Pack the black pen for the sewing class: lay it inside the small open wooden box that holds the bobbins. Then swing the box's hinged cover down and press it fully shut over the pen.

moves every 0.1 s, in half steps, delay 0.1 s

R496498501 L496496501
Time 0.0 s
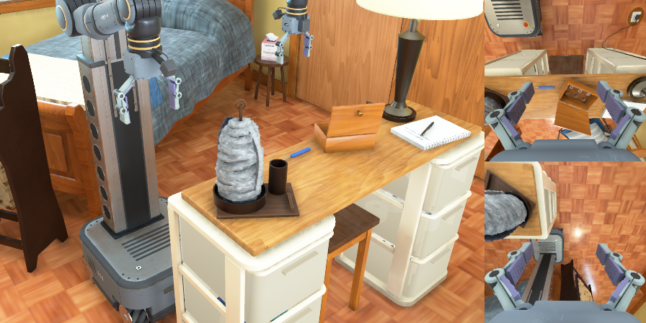C530 R450609489500600500422500437106e400572550 L540627635500600500578500563106e518517693

R498502501 L496500501e500506500
R498512501e502512499 L497510503e500514500
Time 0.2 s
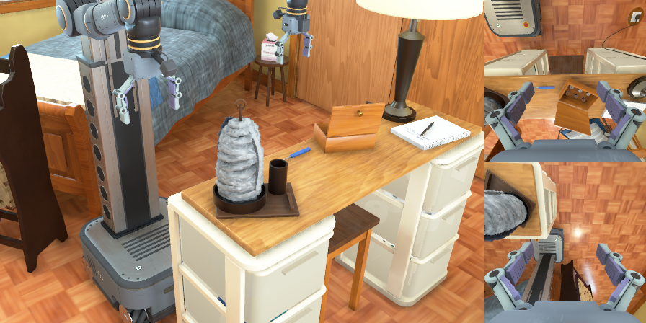C530 R450609489500600500422500437106e400572550 L540627635500600500578500563106e518518693

R498528501e501528498 L497524503e502526499
R496542501e500540500 L498540501e488560510
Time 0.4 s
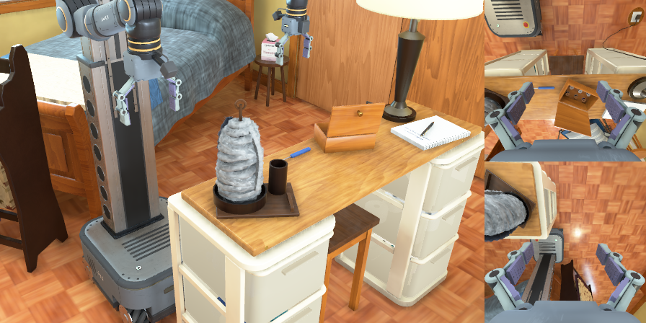C530 R450611489500600500422500437106e400573550 L540629635500600500578500563106e518518693

R496556501e500550500 L498552501e471596521
R496558501e500550500 L498558501e463608523
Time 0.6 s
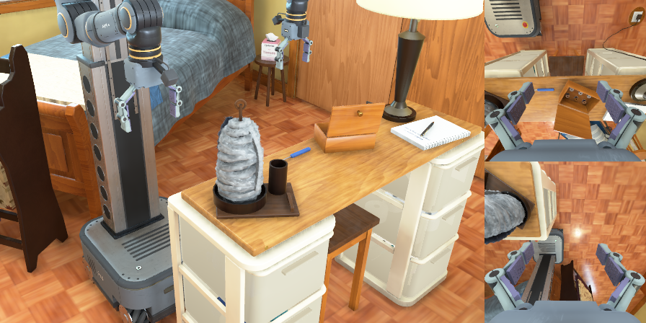C530 R450617489500600500422500437106e400579550 L540634635500600500578500563106e516527695

R498554501e500548500 L496552501e477584513
R498548501e501548498 L496548501e493562504
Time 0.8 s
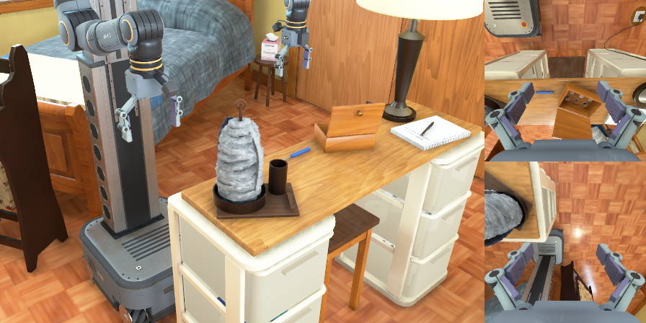C530 R450622489500600500422500437106e399583550 L540640635500600500578500563106e513536696

R498548499e501548498 L496546501e496556501
R498548499e501548498 L496548501e494558502
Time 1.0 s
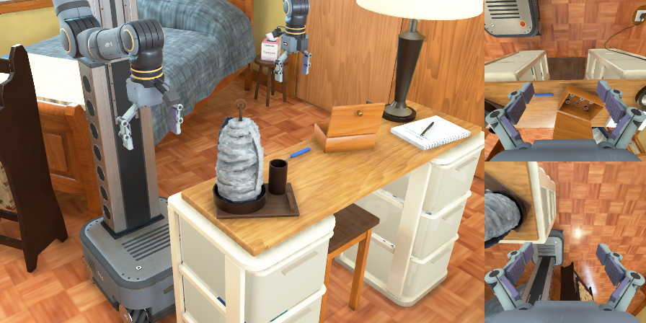C530 R450627489500600500422500437106e400588550 L540645635500600500578500563106e513541696

R498546501e502548499 L498546501e498552501
R498546501e502548499 L498546501e500550500
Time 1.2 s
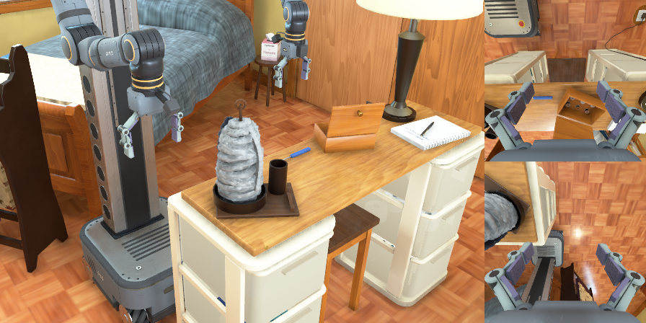C530 R450630488500600500422500437106e400590550 L540648635500600500578500563106e513544696

R496546501e502550499 L498544501e504544499
R496548501e499550498 L496546501e500550500
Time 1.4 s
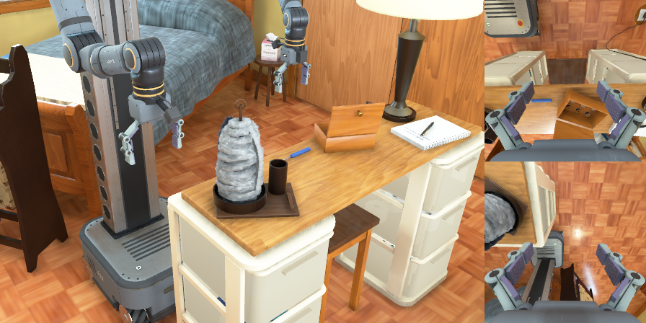C530 R450635489500600500422500437106e400595550 L540653635500600500578500563106e513548696

R496548501e501548498 L496544501e502548499
R498542501e501546498 L496540501e514526492
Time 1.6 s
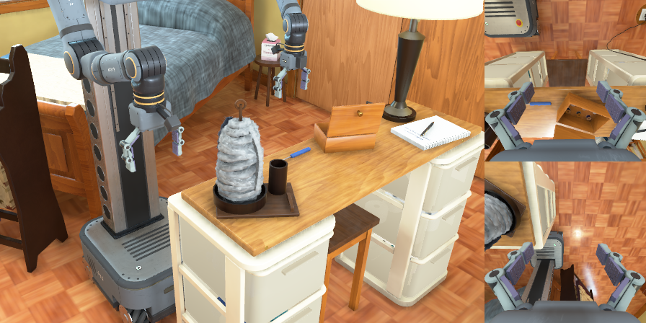C530 R450639489500600500422500437106e399599550 L540657635500600500578500563106e513552696

R498528501e503540497 L498526501e539482475
Le533474478
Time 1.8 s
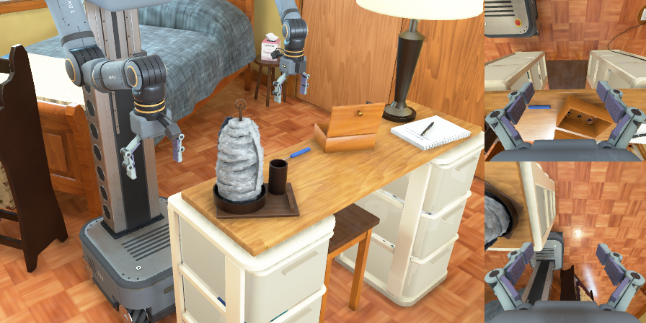C530 R450643489500600500422500437106e399604550 L539661635500600500578500563106e514556696

L498500501
hold
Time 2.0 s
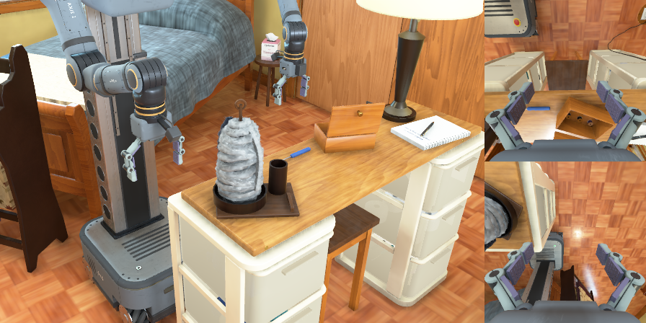C530 R450644489500600500422500437106e400607550 L540662635500600500578500563106e518552693

hold
hold
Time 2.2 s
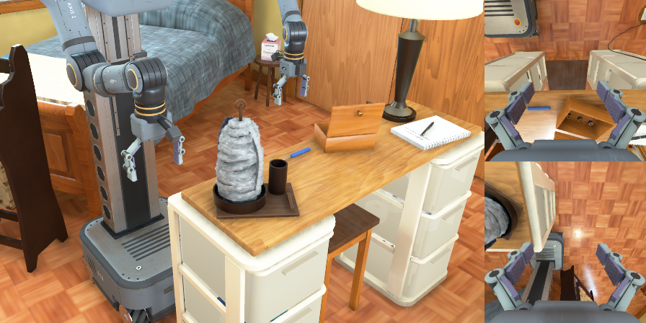C530 R450644489500600500422500437106e400607550 L540662635500600500578500563106e518552693

hold
L517496501505512496467
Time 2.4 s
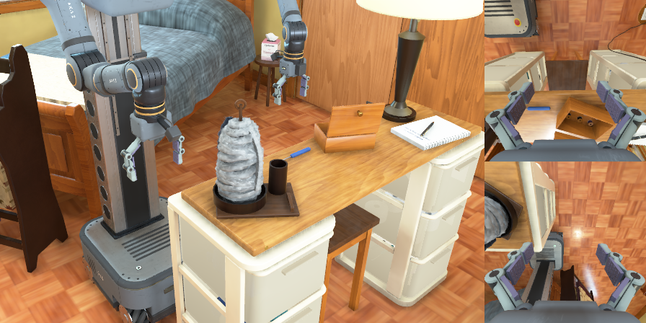C530 R450644489500600500422500437106e400607550 L540662635500600500578500563106e518552693

L534494497511524495500
L554494493518538491460
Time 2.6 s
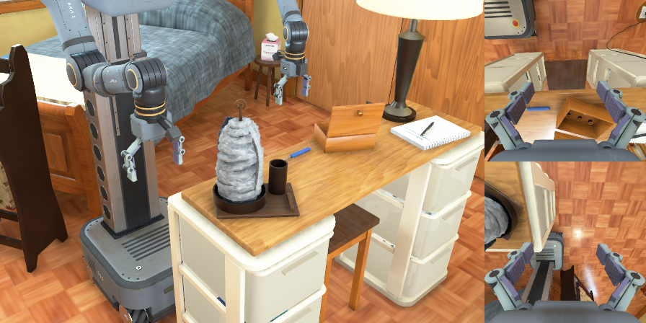C530 R450644489500600500422500437106e400607550 L543662635501600503582497558100e513561696

L577494487528556488460
L599494483535570484460
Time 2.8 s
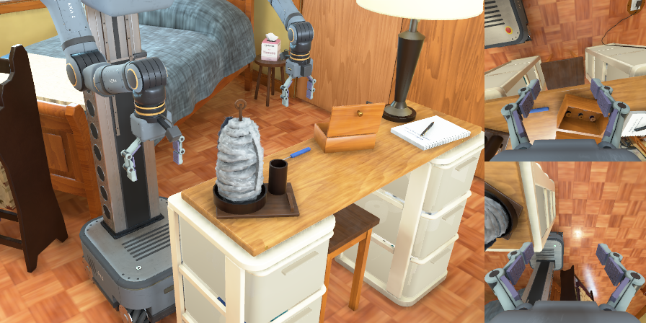C530 R450644489500600500422500437106e400607550 L547661634504600507587493549082e510568696

L611492475539580483467
L616490476540582480500
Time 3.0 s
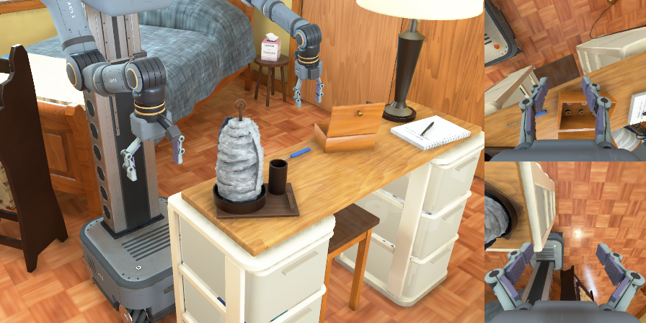C530 R450644489500600500422500437106e400607550 L557661632511598516595485526053e505584690

L614488476540584480500
L612488479538584479500
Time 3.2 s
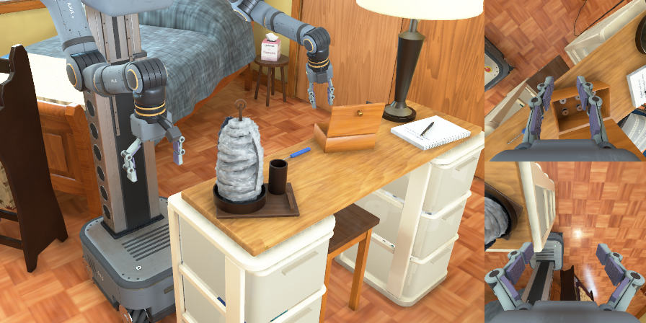C530 R450644488500600500422500437106e400607550 L568660630522595523598478499042e503594680

L612486477536582480500
L616486476532578481500
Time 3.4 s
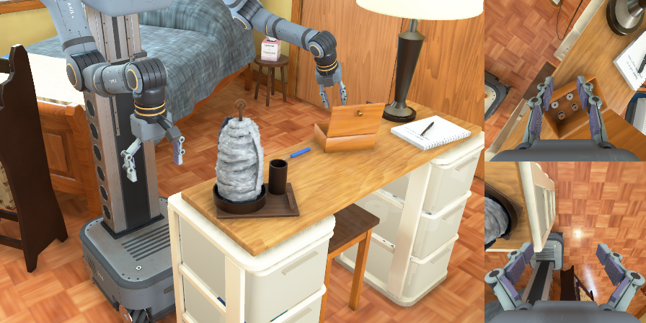C530 R450644489500600500422500437106e400607550 L581659627536589527590474464042e503599669

L620486475530574481500
L622488476526570482500
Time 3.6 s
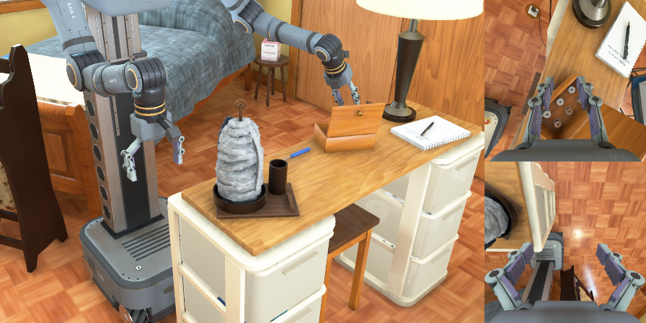C530 R450644489500600500422500437106e400607550 L589659625544586526581474447042e503600666

L622488476524566483500
L622486476524564483500
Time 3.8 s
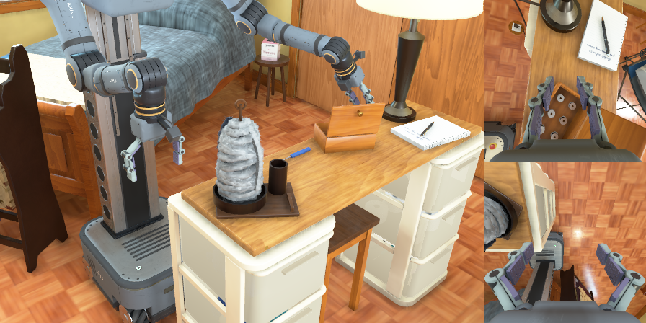C530 R450644489500600500422500437106e400607550 L601658623553582522566476429042e505600661

L618486475522562483500
L608486478520558484500
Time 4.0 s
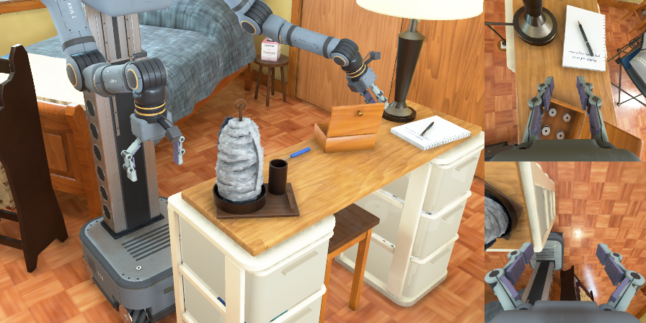C530 R450644489500600500422500437106e400607550 L612657621561578517550479416042e509598655

L588488481517548487500
L561490487512534490500
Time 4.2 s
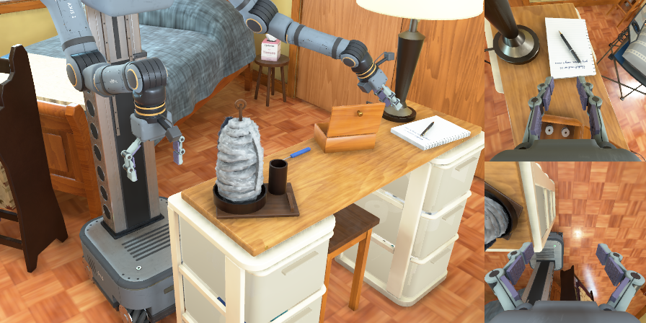C530 R450644489500600500422500437106e400607550 L622657618566574511534483407042e512595649

L529492492507518494500
L508494498
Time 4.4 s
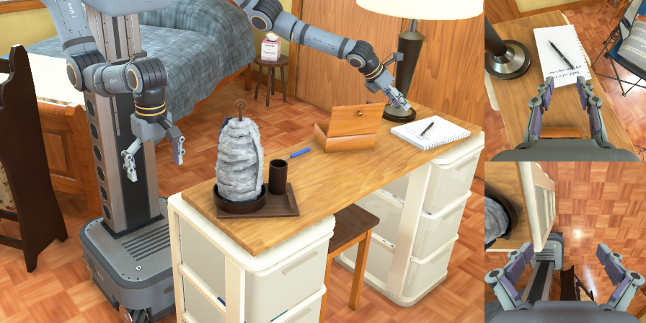C530 R450644489500600500422500437106e400607550 L628656617569572507524486404042e516592645

hold
hold
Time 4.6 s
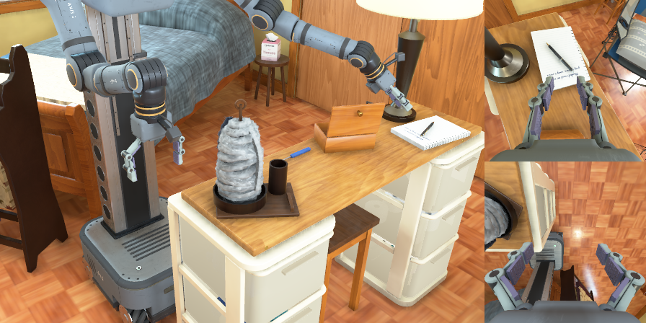C530 R450644489500600500422500437106e400607550 L628656617569572506523486404042e516592644

hold
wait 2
L494494502
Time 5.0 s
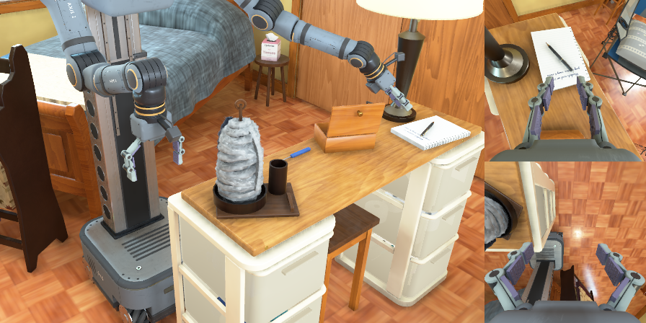C530 R450644489500600500422500437106e400607550 L628656617570572506523486404042e516592644

L494492502
hold
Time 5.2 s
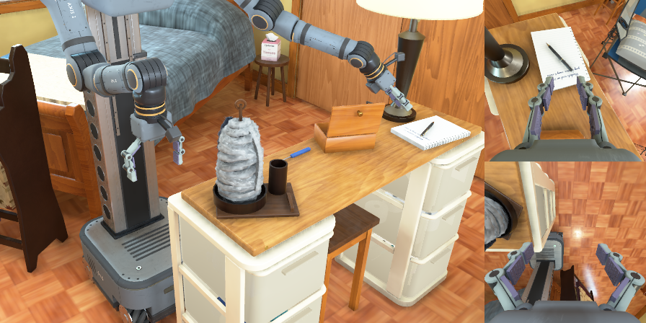C530 R450644489500600500422500437106e400607550 L628656617570572506523486404042e516592644

hold
L496496501
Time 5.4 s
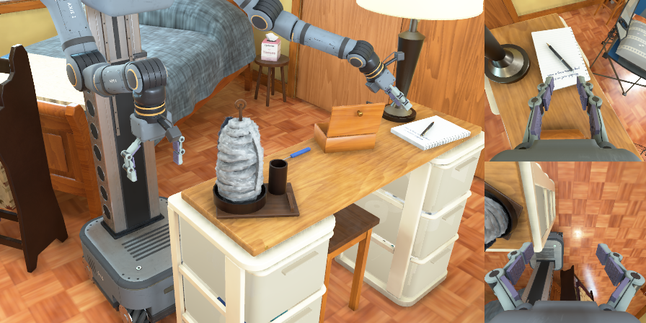C530 R450644489500600500422500437106e400607550 L628655617570572506523486404042e516592645

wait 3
R498502501
R498504501
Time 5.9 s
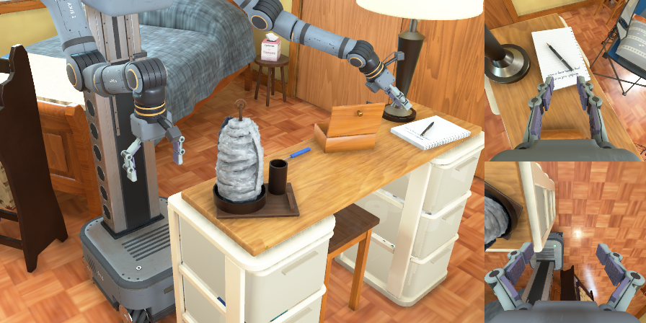C530 R450644489500600500422500437106e400607550 L628655617570572506523486404042e516592645

R498508501e501508498 L498494501e501508502
R496512501e501514498 Le502514506
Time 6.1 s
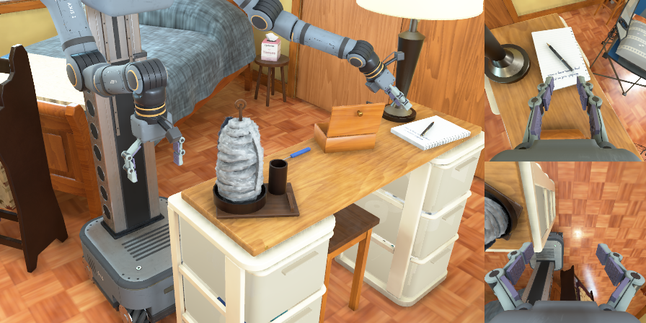C530 R450645489500600500422500437106e400607550 L628655617570572506523486404042e516592645

R496514501e501518498 Le500520508
R496516499e501516498 Le502518506
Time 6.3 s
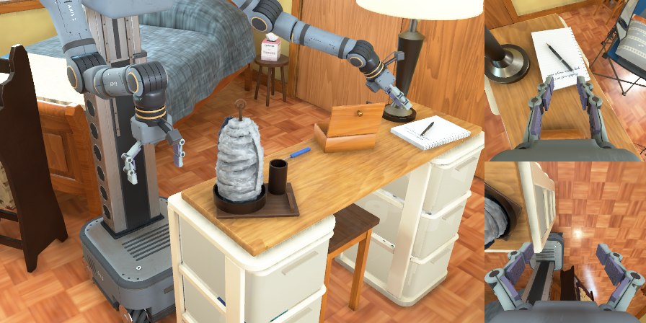C530 R450646489500600500422500437106e400608550 L628655617570572506523486404042e516593646

R498518499e501518498 Le500520508
R498522499e501522498 Le500522508
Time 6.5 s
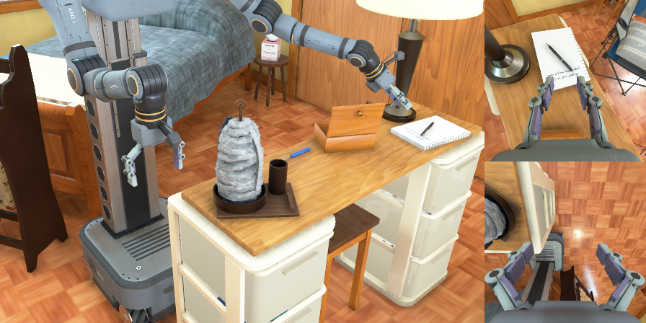C530 R450648489500600500422500437106e400611550 L628655617570571506523486404042e516596647

R498526501e501526498 Le501526510
R498528501e501528498 Le503526510
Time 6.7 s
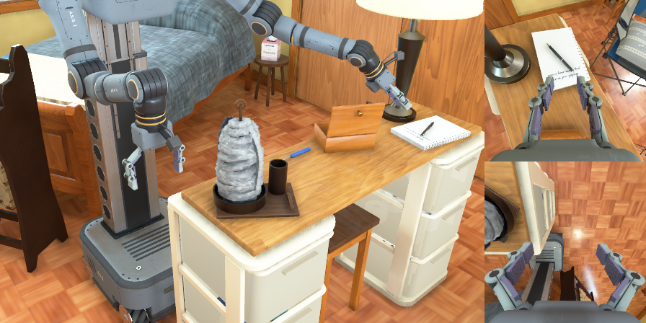C530 R450650488500600500422500437106e400612550 L628655617570571506523486404042e516597648

R498530501e502532499 Le503528512
R498532501e501534498 Le503530512
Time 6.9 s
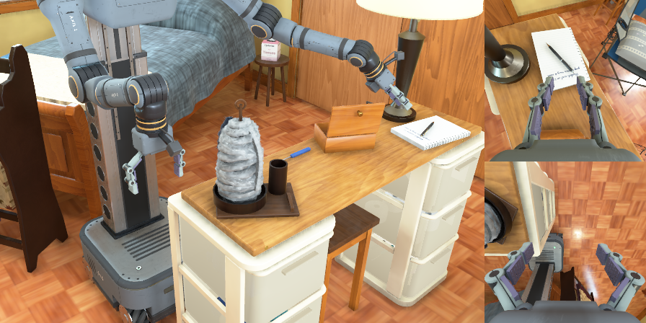C530 R450653488500600500422500437106e400615550 L628655617570572506523486404042e516600649

R496536501e502536499 Le503532512
R496538501e501538498 Le505532511
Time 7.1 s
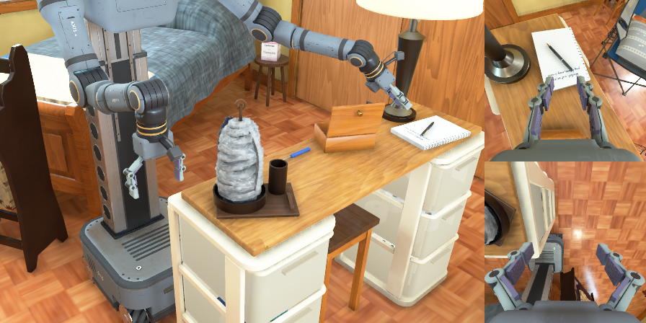C530 R450656489500600500422500437106e400618550 L628655617570571506523486404042e516603651

R498540501e501540498 Le505534511
R498542501e501542498 Le507536510
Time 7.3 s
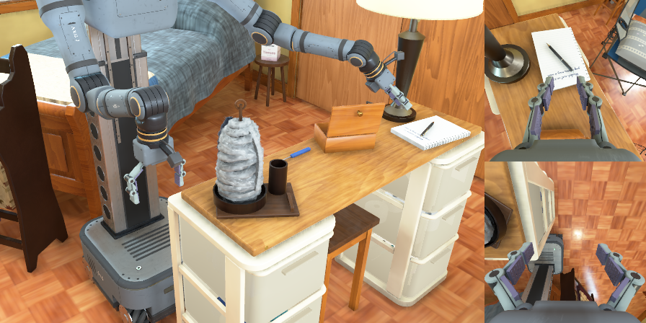C530 R450660489500600500422500437106e400622550 L628655617570571506523486404042e516606652

R498544501e501544498 Le507536510
R498546501e501546498 Le507536510
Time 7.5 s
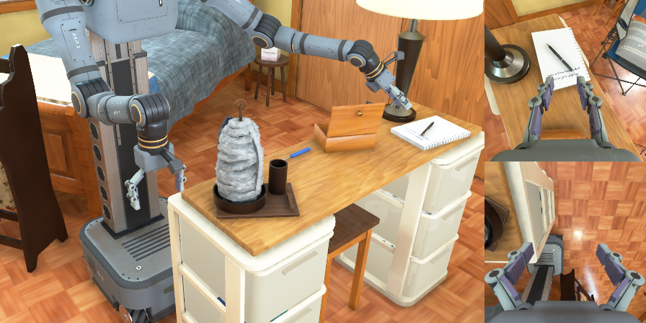C530 R450665489500600500422500437106e400628550 L628655617570572506523486404042e517611654

R498548501e501548498 L498494501e509536510
R498550501e501548498 Le508538508
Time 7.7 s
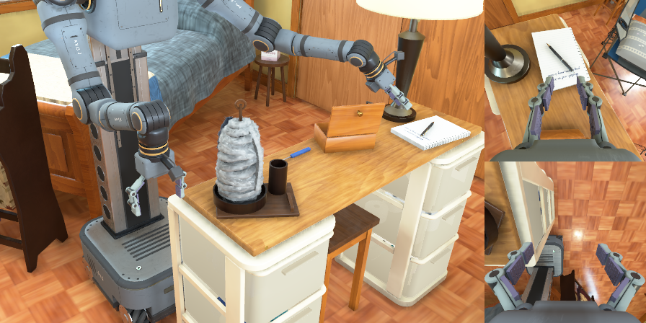C530 R450669489500600500422500437106e400630550 L628655617570571506522486404042e518613655

R498550501e502548499 Le510536507
R496552501e500548500 Le510536506
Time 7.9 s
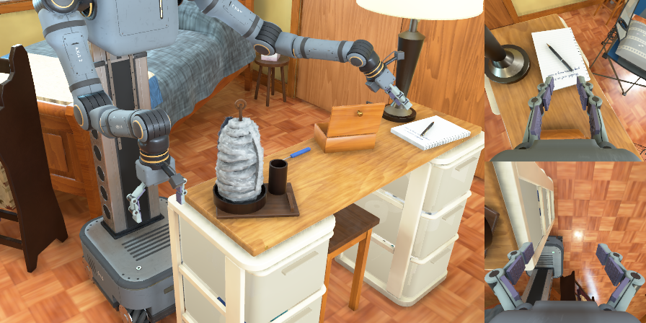C530 R450673489500600500422500437106e400635550 L628655617570571506522486404042e518616656

R496552501e500548500 Le510534506
R496552501e500548500 Le509534504
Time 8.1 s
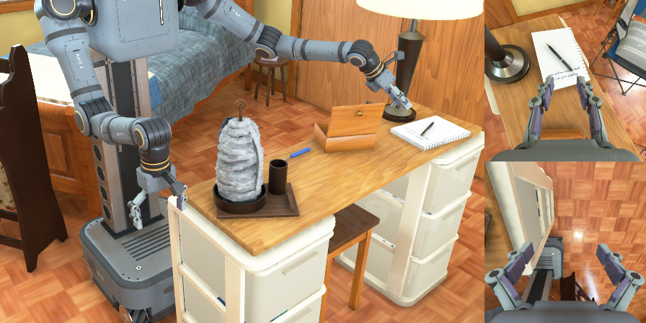C530 R450678489500600500422500437106e400639550 L628655617570572506523486404042e519619657

R498552501e502548499 Le509534502
R498550501e501548498 Le511534501
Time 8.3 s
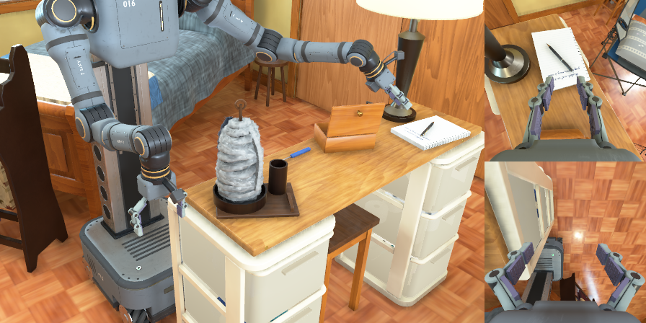C530 R450683489500600500422500437106e399644550 L628655617570572506522486404042e520622658

R498548501e501548498 Le511534501
R498548501e501548498 Le510534499
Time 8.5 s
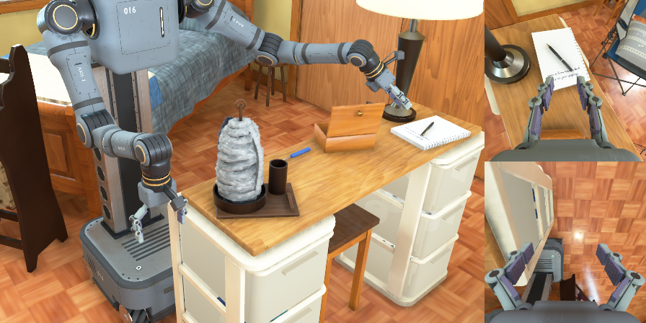C530 R450688489500600500422500437106e399648550 L628655617570571506522486404042e521626659

R498548501e501548498 Le510534499
R498546501e501548498 Le510534497
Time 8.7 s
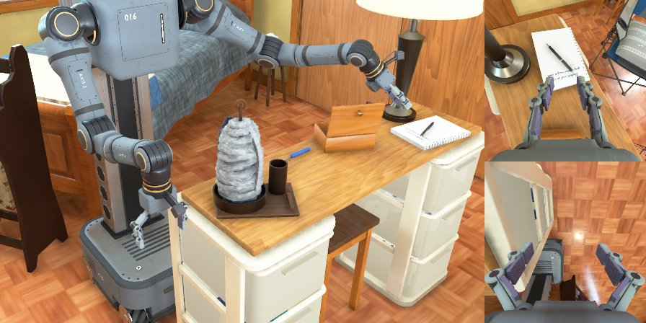C530 R450693489500600500422500437106e399653550 L628655617570572506522486404042e522629659

R498546501e501548498 Le509534495
R498546499e501546498 Le511534495
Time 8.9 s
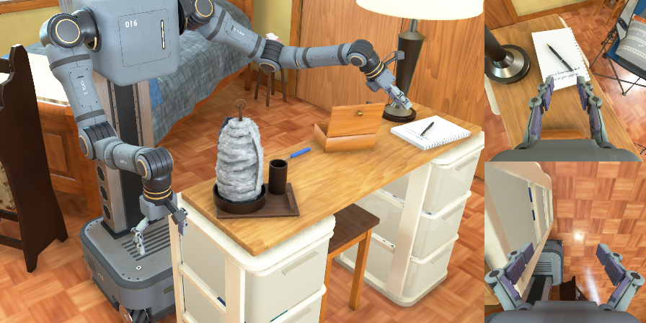C530 R450697489500600500422500437106e399657550 L628655617570572506522486404042e523632659

R498546499e501546498 L498498501e510534493
R498546501e501546498 Le510534491
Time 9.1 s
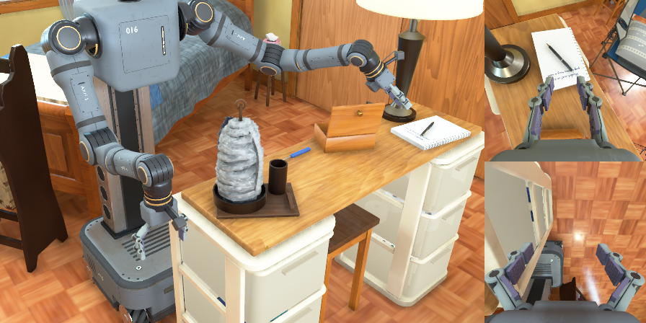C530 R449702489500600500422500437106e399662550 L628655617570572506522486404042e524635659

R498544501e502546499 Le510534491
R498546501e502546499 Le510534491
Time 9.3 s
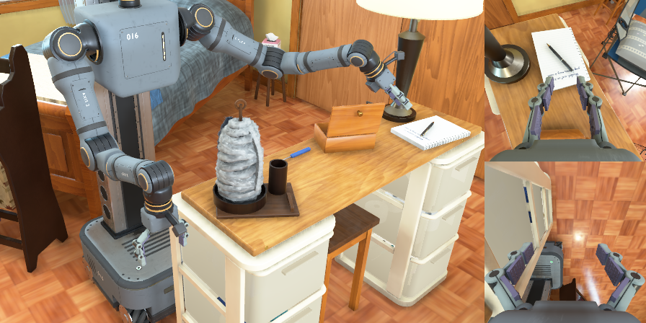C530 R449706489500600500422500437106e399666550 L628655617570572506523486404042e524638659

R498544501e501546498 Le509534489
R498544501e501546498 Le511534487
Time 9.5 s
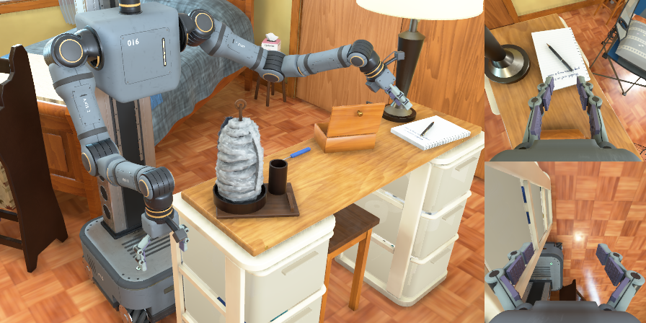C530 R449711489500600500422500437106e399671550 L628655617570572506522486404042e525641658

R500544500e503546497 Le509534487
R500542500e503546497 Le508534485
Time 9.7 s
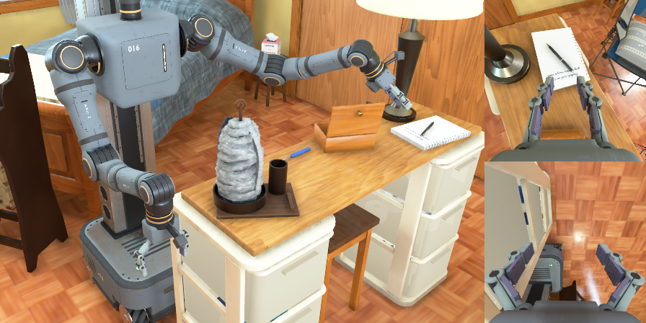C530 R450716489500600500422500437106e399677550 L628655617570572506522486404042e527645657

R498542501e503546497 Le510534485
R498538501e501546498 Le510534483
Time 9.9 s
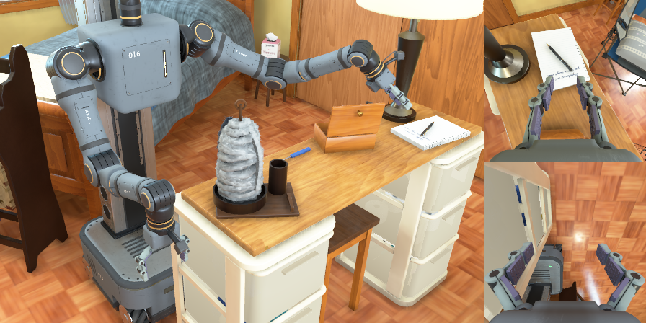C530 R450719489500600500422500437106e400679550 L628655617570572506522486404042e527647657

R498536501e501544498 Le510532483
R498534501e501540498 L498498501e508528483
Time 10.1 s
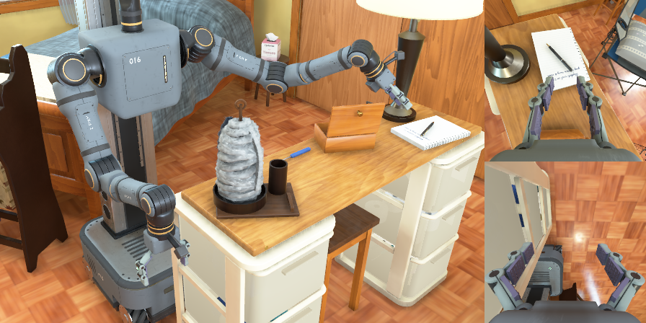C530 R450723489500600500422500437106e400684550 L628655617570572506522486404042e528650656

R498532501e501534498 Le508524483
R498530501e501530498 Le506520486
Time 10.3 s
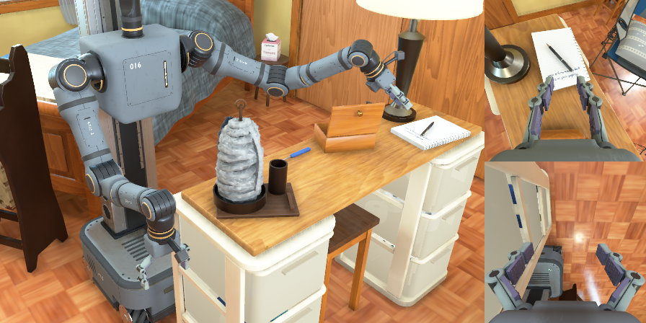C530 R450726489500600500422500437106e400688550 L628655617570572506522486404042e529652654

R498526501e501526498 Le504520486
R498524501e501524498 Le505516488
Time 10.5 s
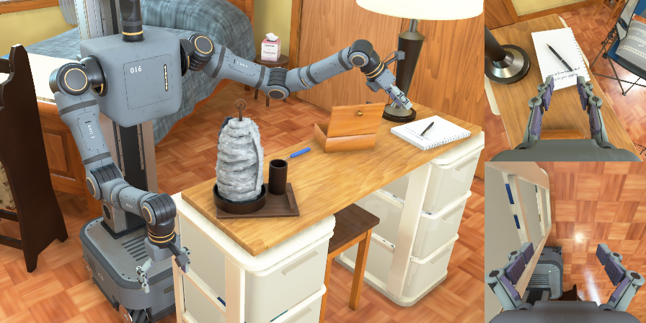C530 R450729489500600500422500437106e400692550 L628655617570572506523486404042e530655653

R498520501e502520499 Le505516488
R498518501e502518499 Le503512489
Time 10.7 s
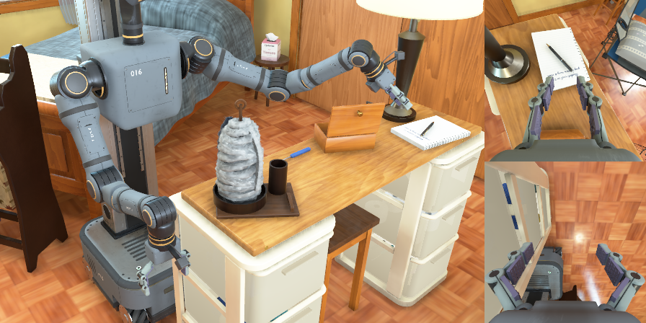C530 R450731489500600500422500437106e400693550 L628655617570572506522486404042e530656652

R498514501e502514499
R498512501e501512498
